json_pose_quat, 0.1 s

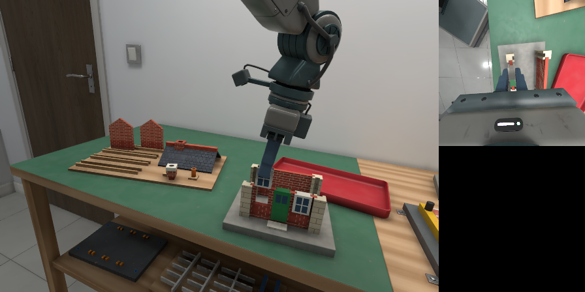R 649 3 126, -10 14 -98, 76 65 2, 15. Camera 361 -291 305, 50 80 -33, 85 -52 5
{"arm": {"position": [0.649, 0.003, 0.126], "rotation": [0.075, -0.416, -0.905, -0.045], "gripper": 0.015}}

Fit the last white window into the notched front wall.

{"arm": {"position": [0.649, 0.003, 0.120], "rotation": [0.075, -0.417, -0.905, -0.045], "gripper": 0.013}}
